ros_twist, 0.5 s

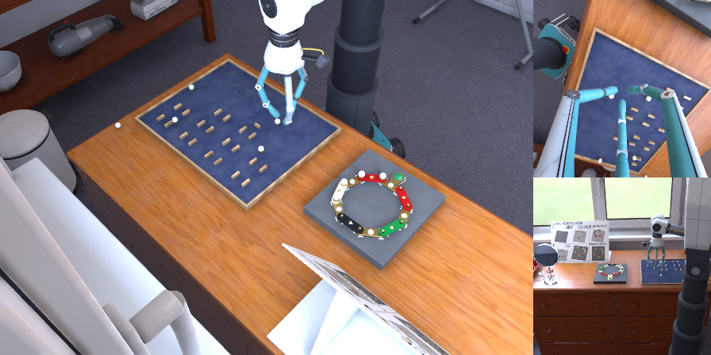R 273 -381 69, 1 0 -100, 27 -96 0, 21, tips 0 -17 199, 14 8 200, -15 9 200. Base. Camera 998 -736 837, -58 24 -78, 42 91 -3

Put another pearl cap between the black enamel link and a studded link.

twist: {linear: {x: -0.045, y: 0.000, z: -0.045}, angular: {x: 0.00, y: 0.00, z: 0.00}}
gripper: {position: 0.021}
thumb: {thumb_x: 0.000, thumb_y: 0.000, thumb_z: 0.000}
index: {index_x: 0.000, index_y: 0.000, index_z: 0.000}
middle: {middle_x: 0.000, middle_y: 0.000, middle_z: 0.000}
cmd_vel: {linear: {x: 0.000, y: 0.000}, angular: {z: 0.000}}
